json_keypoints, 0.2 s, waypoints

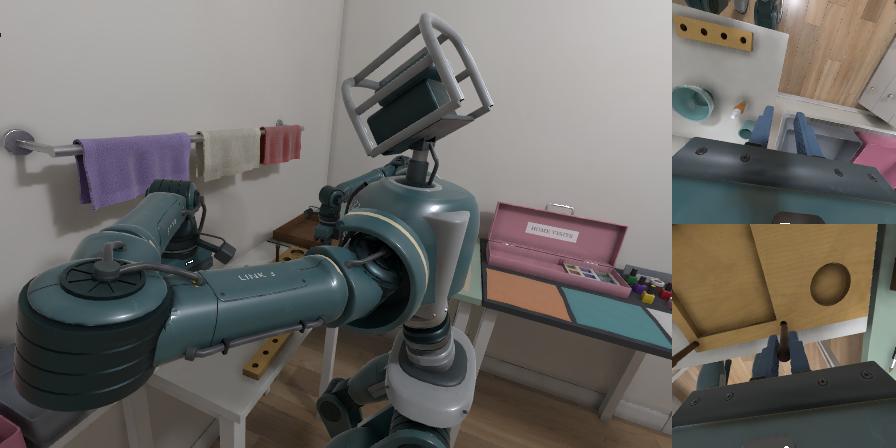R 308 -282 90, 0 0 -100, 0 -100 0, 15. L 351 270 206, 1 0 -100, 0 100 0, 30. Base. Camera -52 633 586, 32 -88 -36, -92 -38 10
{"right": {"points": [307.6, -281.4, 210.4, 307.6, -264.1, 90.4, 307.7, -298.9, 90.4]}, "left": {"points": [349.3, 270.8, 326.2, 350.5, 295.2, 206.1, 350.5, 245.4, 206.3]}, "base": [0.0, 0.0, 0.000]}

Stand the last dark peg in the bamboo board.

{"right": {"points": [307.7, -279.3, 202.3, 307.7, -264.7, 82.3, 307.8, -294.1, 82.3]}, "left": {"points": [349.2, 270.8, 326.1, 350.5, 295.2, 206.0, 350.5, 245.4, 206.2]}, "base": [-0.1, 0.0, 0.000]}
